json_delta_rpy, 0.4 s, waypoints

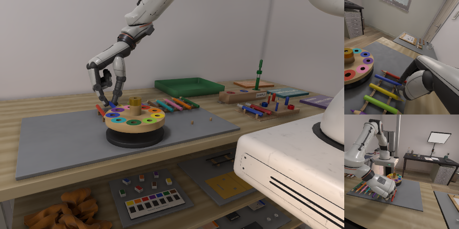R 656 252 49, -25 2 -97, 4 100 1, 0, tips 21 53 177, 23 80 178, 9 62 91, -14 59 81, -31 59 73. Base. Camera -51 464 273, 79 -50 -35, -52 -85 4

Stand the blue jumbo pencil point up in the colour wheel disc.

{"arm": {"position": {"x": -28.9, "y": 6.6, "z": 66.7}, "rotation": {"roll": 7.2, "pitch": -12.7, "yaw": 7.7}, "thumb": {"thumb_x": 1.1, "thumb_y": 12.3, "thumb_z": -3.5}, "index": {"index_x": 1.9, "index_y": -10.9, "index_z": -4.2}, "middle": {"middle_x": 0.0, "middle_y": 2.3, "middle_z": -2.7}, "ring": {"ring_x": 0.1, "ring_y": 1.9, "ring_z": -1.5}, "little": {"little_x": 0.5, "little_y": 0.0, "little_z": -0.5}}}
